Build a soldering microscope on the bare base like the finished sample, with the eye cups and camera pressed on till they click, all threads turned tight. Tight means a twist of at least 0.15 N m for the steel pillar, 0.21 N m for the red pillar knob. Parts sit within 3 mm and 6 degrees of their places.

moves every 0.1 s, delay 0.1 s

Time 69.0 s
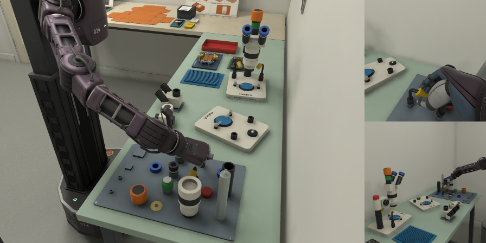C536 R513643403517582555595500470013t512525604i520551606m505551605r492534553l482533548e431587420

Ri498488495r500500498
Rr500500498l500500498
hold
Ri498488496r500500498l500500498
R499497501
R499494501
R500489501r500501498l500501499
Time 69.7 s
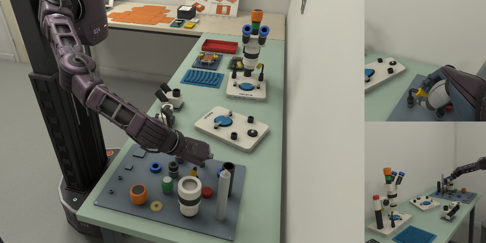C536 R513642403517582555596500470013t512525604i520551606m505551605r492534549l482534545e431587420

R500485502
R502481506499502500500
R506479511499505500500
R512481519499509500500r499501499l500501499
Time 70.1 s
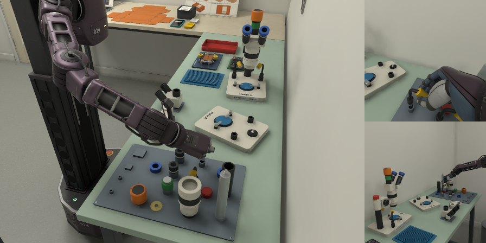C536 R514636404518582554595500468013t512525604i520550606m505551605r492535548l482534544e429583418

R518484527499513501500
R521488531499515501500e506472497
R522491531499516500500e515466502
R518494526499514500500e520464506
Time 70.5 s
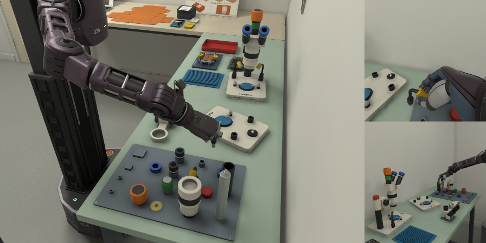C536 R522630415527583548587500451013t512525604i520550606m505551605r491536547l482535543e427574415

R512497519500511500500e523469510
R509500515500509501500e519475511
R508500515500508501500e514489508
R510501518500510501500e508505504
